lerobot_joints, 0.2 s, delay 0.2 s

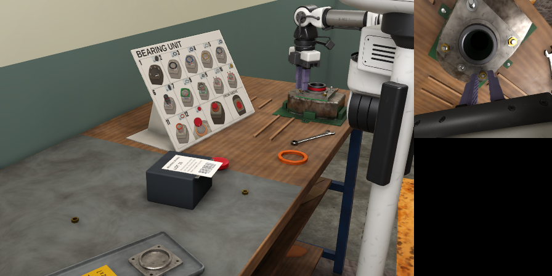R joints 79 109 -94 87 -70 88 113, 701 -314 950, 0 0 -100, -96 27 0, 19. Torso joints 579. Base. Camera -245 845 1360, 72 -58 -38, -63 -78 0
{"j1.pos": 78.8, "j2.pos": 109.5, "j3.pos": -93.7, "j4.pos": 87.3, "j5.pos": -70.4, "j6.pos": 87.6, "j7.pos": 113.2, "grip.pos": 18, "t1.pos": 578.9, "forward.pos": 0.0, "left.pos": 0.0, "turn_left.pos": 0.0}

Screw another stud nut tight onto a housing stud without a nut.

{"j1.pos": 78.9, "j2.pos": 106.1, "j3.pos": -90.1, "j4.pos": 87.4, "j5.pos": -74.1, "j6.pos": 91.0, "j7.pos": 65.0, "grip.pos": 18, "t1.pos": 578.9, "forward.pos": -0.1, "left.pos": -0.2, "turn_left.pos": 0.0}
